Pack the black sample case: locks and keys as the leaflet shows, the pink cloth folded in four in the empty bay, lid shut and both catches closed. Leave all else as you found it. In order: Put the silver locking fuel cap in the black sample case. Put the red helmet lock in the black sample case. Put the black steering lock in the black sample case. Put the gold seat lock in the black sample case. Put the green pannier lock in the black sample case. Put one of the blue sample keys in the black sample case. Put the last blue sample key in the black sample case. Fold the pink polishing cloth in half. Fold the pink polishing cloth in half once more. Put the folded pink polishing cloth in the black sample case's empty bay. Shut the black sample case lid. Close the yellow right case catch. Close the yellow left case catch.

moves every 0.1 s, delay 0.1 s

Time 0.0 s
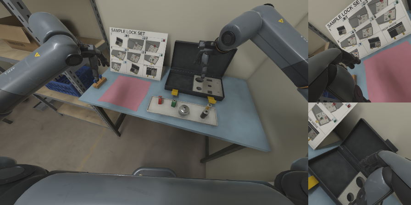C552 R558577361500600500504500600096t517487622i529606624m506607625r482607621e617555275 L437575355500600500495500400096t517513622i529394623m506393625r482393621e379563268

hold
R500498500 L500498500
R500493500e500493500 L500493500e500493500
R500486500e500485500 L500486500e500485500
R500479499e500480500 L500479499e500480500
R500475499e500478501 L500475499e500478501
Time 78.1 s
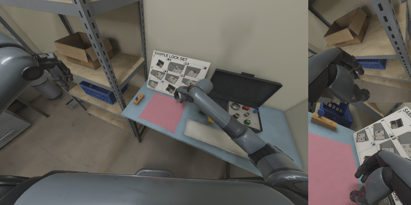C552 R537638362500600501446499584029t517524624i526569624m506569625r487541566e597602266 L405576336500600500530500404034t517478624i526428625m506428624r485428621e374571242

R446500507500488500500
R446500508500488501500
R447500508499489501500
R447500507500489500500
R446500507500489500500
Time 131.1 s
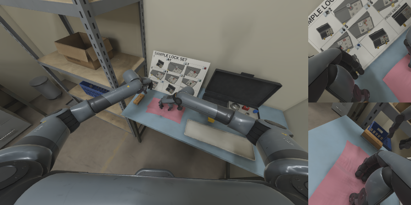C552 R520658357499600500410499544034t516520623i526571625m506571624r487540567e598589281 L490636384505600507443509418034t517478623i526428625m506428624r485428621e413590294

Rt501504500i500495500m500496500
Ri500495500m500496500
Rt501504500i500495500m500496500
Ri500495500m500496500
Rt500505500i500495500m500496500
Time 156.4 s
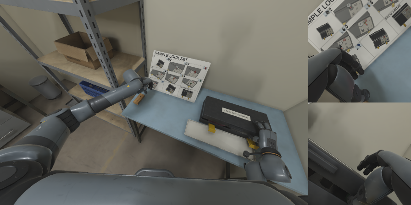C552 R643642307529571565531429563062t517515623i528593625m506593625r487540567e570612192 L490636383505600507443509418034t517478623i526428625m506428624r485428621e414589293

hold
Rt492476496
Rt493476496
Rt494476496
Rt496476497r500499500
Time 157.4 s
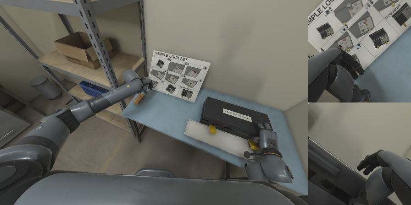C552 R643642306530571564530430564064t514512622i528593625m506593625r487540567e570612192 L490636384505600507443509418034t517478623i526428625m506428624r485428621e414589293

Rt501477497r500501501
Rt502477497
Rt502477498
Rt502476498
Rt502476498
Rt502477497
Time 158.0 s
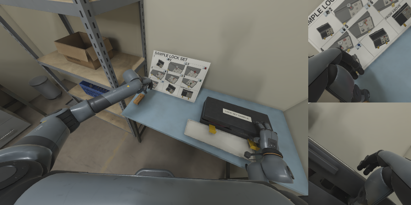C552 R643642306530571564530430565065t517511622i528593625m506593625r487540567e571611192 L490636384505600507443509418034t517478623i526428625m506428624r485428621e414589294

Rt502477497r500500499
Rt502477497
R502511499
hold
hold
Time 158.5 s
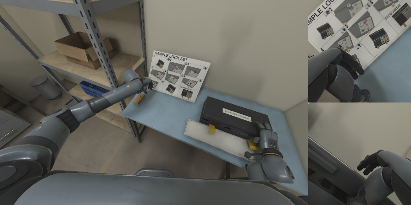C552 R643642306529571563531430565065t519511622i528593625m506593625r487540567e571611192 L490636384505600507443509418034t517478623i526428625m506428624r485428621e414589294

hold
hold
hold
Rt499477497
hold
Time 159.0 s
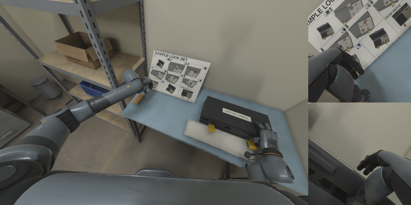C552 R643642306529572563531430565065t520511622i528593625m506593625r487540567e571611192 L490636384505600507443509418034t517478623i526428625m506428624r485428621e414589294

hold
Rt498477497
hold
Rt497477497
hold
hold
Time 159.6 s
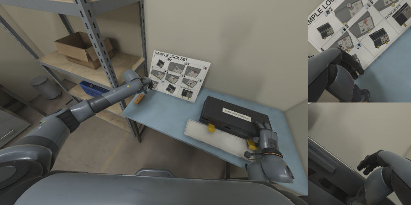C552 R643642306529571564531430565065t519511622i528593625m506593625r487540567e571611192 L490636384505600507443509418034t517478623i526428625m506428624r485428621e414589294

Rt497477497
hold
Rt497477497
hold
Rt496477497
hold
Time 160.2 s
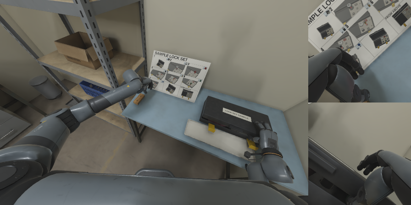C552 R643642306529571564531430564065t519511622i528593625m506593625r487540567e571611192 L490636384505600507443509418034t517478623i526428625m506428624r485428621e414589294

hold
hold
hold
hold
hold
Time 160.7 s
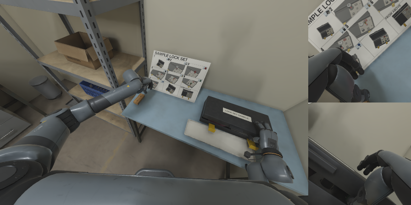C552 R643642306529571564531430564065t518512622i528593625m506593625r487541567e571611192 L490636384505600507443509418034t517478623i526428625m506428624r485428621e414589294

hold
hold
hold
Rt498477497
hold
hold
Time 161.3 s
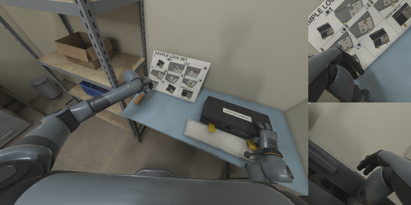C552 R643642306529571564531430564065t518512622i528593625m506593625r487541567e571611192 L490636384505600507443509418034t517478623i526428625m506428624r485428621e414589294

hold
hold
hold
hold
hold
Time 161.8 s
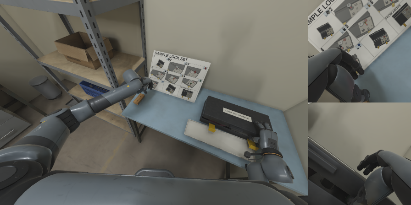C552 R643642306529571564531430564065t518512622i528593625m506593625r487541567e571611192 L490636384505600507443509418034t517478623i526428625m506428624r485428621e414589294

Rt499477497
hold
hold
hold
hold
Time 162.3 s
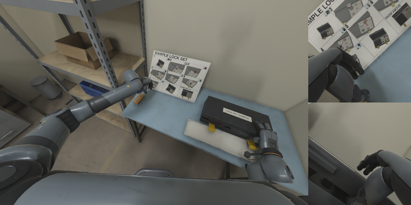C552 R643642306529571564531430565065t518511622i528593625m506593625r487541567e571611192 L490636384505600507443509418034t517478623i526428625m506428624r485428621e414589294

hold
hold
hold
hold
hold
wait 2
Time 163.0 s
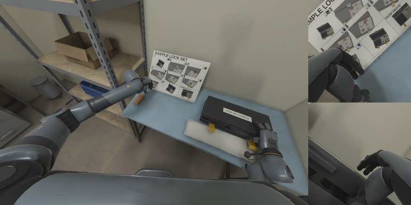C552 R643642306529571564531430565065t519511622i528593625m506593625r487541567e571611192 L490636384505600507443509418034t517478623i526428625m506428624r485428621e414589294

hold
hold
hold
hold
hold
hold
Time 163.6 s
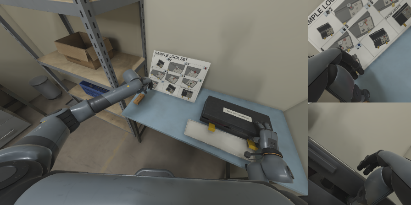C552 R643642306529571564531430565065t519511622i528593625m506593625r487541567e571611192 L490636384505600507443509418034t517478623i526428625m506428624r485428621e414589294

hold
hold
hold
Rt498477497
hold
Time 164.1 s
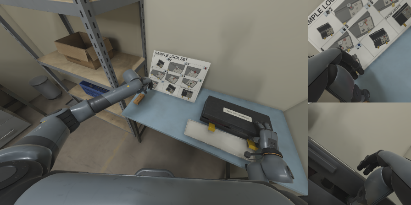C552 R643642306529571564531430565065t519511622i528593625m506593625r487541567e571611192 L490636384505600507443509418034t517478623i526428625m506428624r485428621e414589294

hold
hold
hold
hold
hold
hold
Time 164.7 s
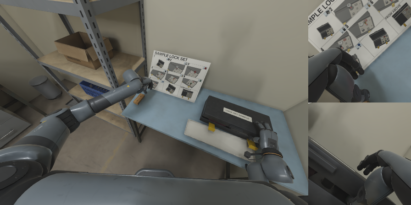C552 R643642306529571564531430565065t519511622i528593625m506593625r487541567e571611192 L490636384505600507443509418034t517478623i526428625m506428624r485428621e414589294

hold
hold
hold
hold
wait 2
Rt497477497
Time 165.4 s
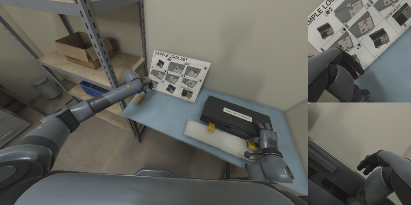C552 R643642306529571564531430565065t519511622i528593625m506593625r487541567e571611192 L490636384505600507443509418034t517478623i526428625m506428624r485428621e414589294

hold
hold
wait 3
Rt498477497
hold
hold
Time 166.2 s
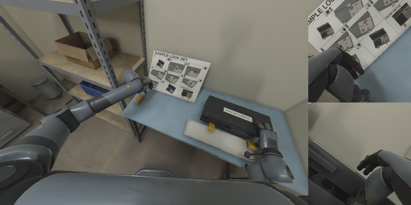C552 R643642306529571564531430565065t518511622i528593625m506593625r487541567e571611192 L490636384505600507443509418034t517478623i526428625m506428624r485428621e414589294

hold
hold
Rt499477497
hold
hold
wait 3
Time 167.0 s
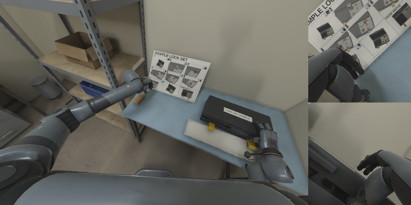C552 R643642306529571564531430565065t518511622i528593625m506593625r487541567e571611192 L490636384505600507443509418034t517478623i526428625m506428624r485428621e414589294

hold
hold
hold
hold
hold
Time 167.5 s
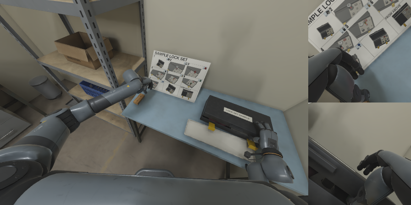C552 R643642306529571564531430565065t518511622i528593625m506593625r487541567e571611192 L490636384505600507443509418034t517478623i526428625m506428624r485428621e414589294

hold
hold
hold
hold
hold
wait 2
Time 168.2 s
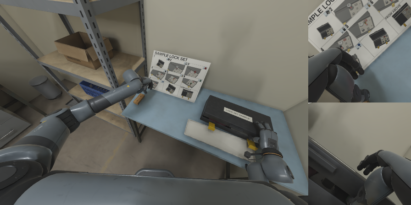C552 R643642306529571564531430565065t518511622i528593625m506593625r487541567e571611192 L490636384505600507443509418034t517478623i526428625m506428624r485428621e414589294

hold
hold
hold
hold
hold
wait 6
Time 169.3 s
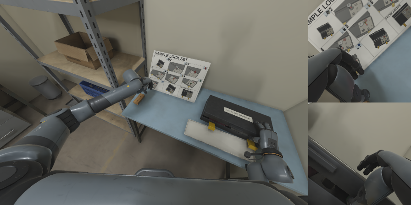C552 R643642306529571564531430565065t518511622i528593625m506593625r487541567e571611192 L490636384505600507443509418034t517478623i526428625m506428624r485428621e414589294

hold
hold
hold
hold
hold
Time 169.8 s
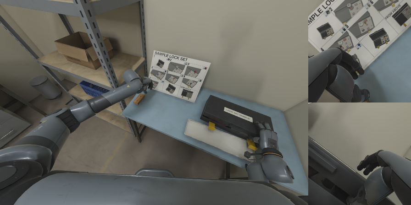C552 R643642306529571564531430565065t518511622i528593625m506593625r487541567e571611192 L490636384505600507443509418034t517478623i526428625m506428624r485428621e414589294

hold
hold
hold
hold
hold
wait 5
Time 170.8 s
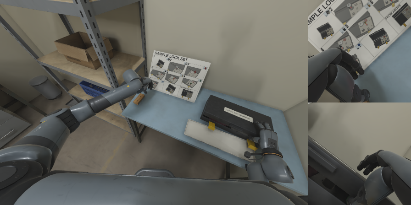C552 R643642306529571564531430565065t518511622i528593625m506593625r487541567e571611192 L490636384505600507443509418034t517478623i526428625m506428624r485428621e414589294

hold
hold
hold
hold
hold
hold
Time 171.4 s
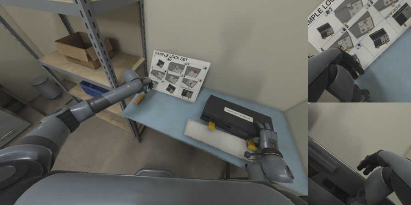C552 R643642306529571564531430565065t518511622i528593625m506593625r487541567e571611192 L490636384505600507443509418034t517478623i526428625m506428624r485428621e414589294

hold
hold
hold
hold
hold
